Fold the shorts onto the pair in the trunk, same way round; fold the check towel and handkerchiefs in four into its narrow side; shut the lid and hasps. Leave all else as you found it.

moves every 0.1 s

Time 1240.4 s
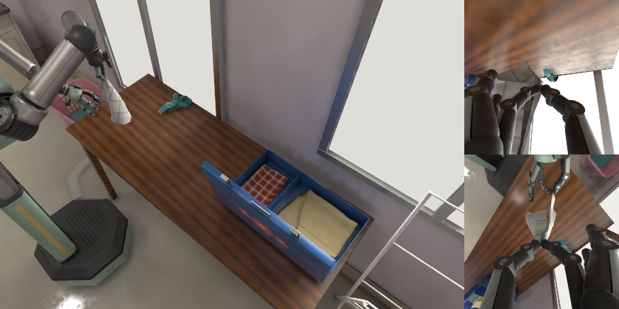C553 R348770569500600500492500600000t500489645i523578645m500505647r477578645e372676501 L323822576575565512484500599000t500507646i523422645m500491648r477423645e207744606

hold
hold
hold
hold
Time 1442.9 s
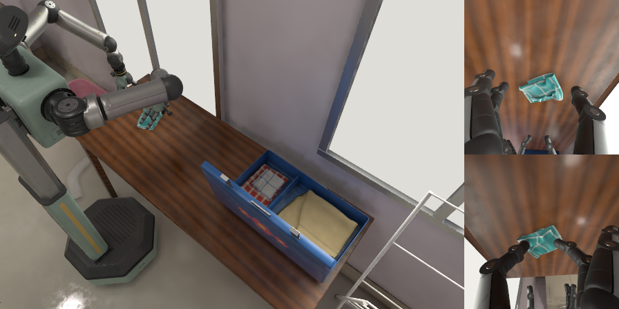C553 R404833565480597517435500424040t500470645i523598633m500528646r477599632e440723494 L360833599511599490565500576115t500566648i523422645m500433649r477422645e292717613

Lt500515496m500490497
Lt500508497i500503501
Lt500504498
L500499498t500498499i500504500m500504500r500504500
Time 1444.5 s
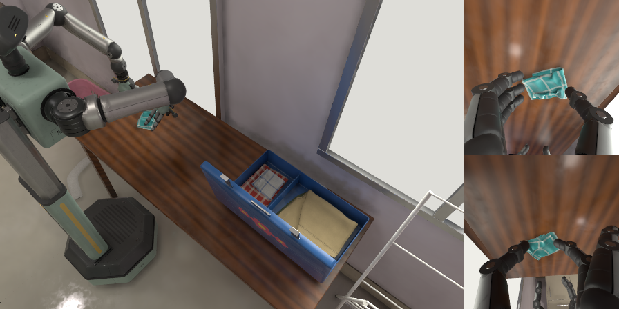C553 R412830560480596517435499424040t500470645i523598633m500528646r477599632e444721487 L364834589507600494555501583065t500548645i523463647m500465647r477464647e301719610

R507496493 L503502490501496501500t500490500i500512500m500512500r500512500
R506496493501500500500 L503502490501496501500t500490500i500512500m500512500r500512500
R506495494 L504502491501496501500t500490500i500512500m500507500r500512500
R506495494 L504503491501496502500t500489500i500506500m500506500r500506500
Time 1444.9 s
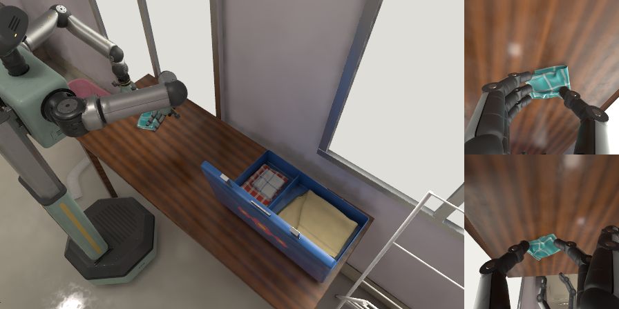C553 R414829557480596518435500424040t500470645i523598633m500528646r477599632e446720483 L366835585506600496551501586045t500539645i523476647m500477647r477476647e305720609

R506495494 L503503491501496502500t500488500i500505500m500504500r500505500
R506496493 L503503491500497501500t500488500
R506495493e502495496 L504503492500497501500t500488500
R506495494e501494497 L504504492501497501500t500497499i500503499m500503499r500502499
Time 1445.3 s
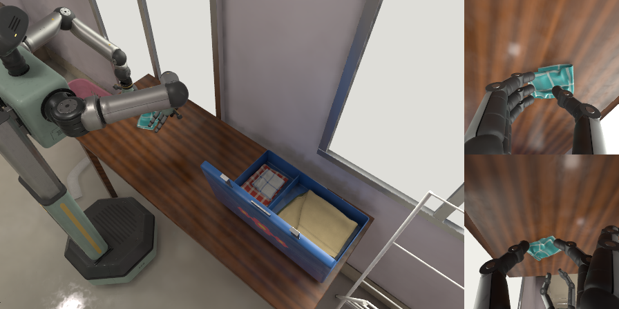C553 R418827555480596518435500424040t500470645i523598633m500528646r477599632e447718480 L368837582503600497546502589029t500527645i523480647m500480647r477481647e309722607

R506495494500500501500 L503505492501496501500t500498500i500501500m500501500r500500499
R506495494 L502506493500496501500t500497500
R505494494 L503507493500497501500t500496499i500501500m500501500r500501500
R505495494501500500500 L503508493500497501500t500491498i500504499m500504499r500504500
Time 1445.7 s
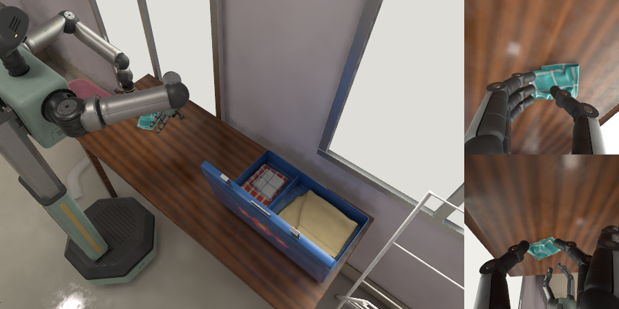C553 R421825552479596518435500424040t500470645i523598633m500528646r477599632e448716477 L370841578501600498540502591023t500522645i523481647m500482647r477482646e313725605

R505495494501500501500 L503508493500497500500t500498500i500500499m500499500r500500501
R505494494 L503509492501497500500i500499500
R505493494501500501500 L503510493501497501500
R505494494 L503510494500497501500m500499500
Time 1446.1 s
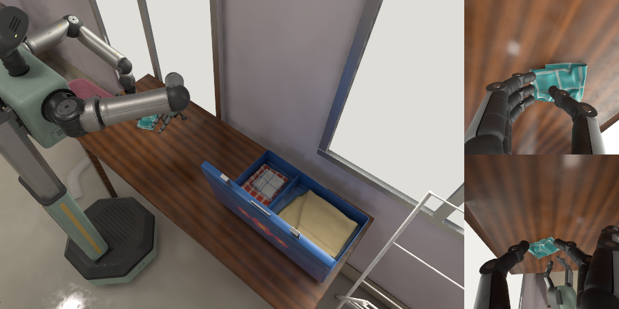C553 R423823550477595519435500424040t500470645i523598633m500528646r477599632e449715472 L371844576501600498537501593021t500520645i523482646m500481647r477482647e317729603

R504494494 L502509495500497501500r500499500
R502495495 L502507496
R501496496 L501506497500498500500
R501497497500500501500 L500505498500498500500
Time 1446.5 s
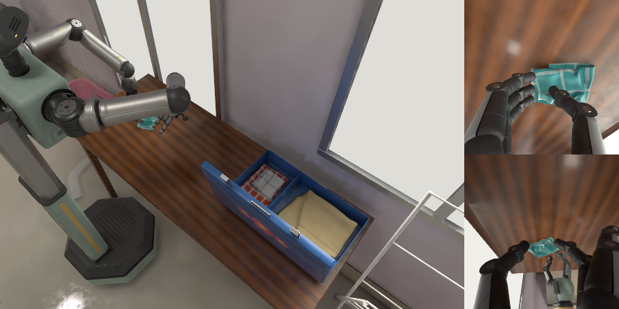C553 R425821548477595519435500424040t500470645i523598633m500528646r477599632e450714469 L373848574499600498533502594022t500521645i523481647m500481647r477481647e319732601

R501497498 L500503498
R500497499501500500500 L500501499500499500500
hold
R499499499
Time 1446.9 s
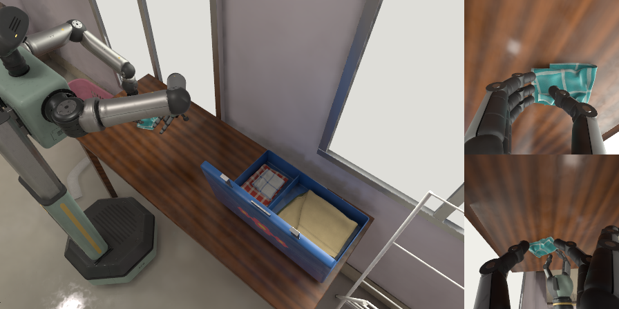C553 R426821547476595520435500424040t500470645i523598633m500528646r477599632e450714468 L373849574499600498532502595022t500521645i523481647m500481646r477481647e320733600

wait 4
R499498501 L498500500
hold
hold
hold
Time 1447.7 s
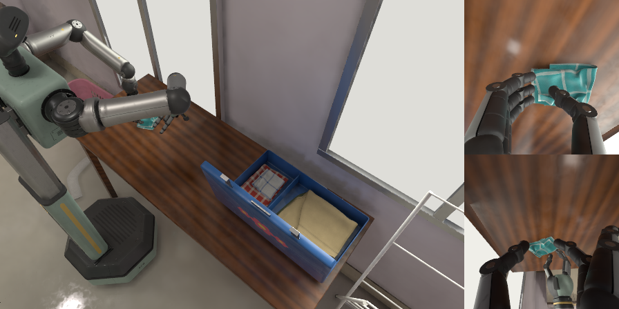C553 R426820547476595520435500424040t500470645i523598633m500528646r477599632e450714468 L373849574499600498532502595022t500521645i523481647m500481646r477481647e319733600

L499506500
L500513500500499499500
L500516499500499498500e504509495
L500515499500499498500e502508496
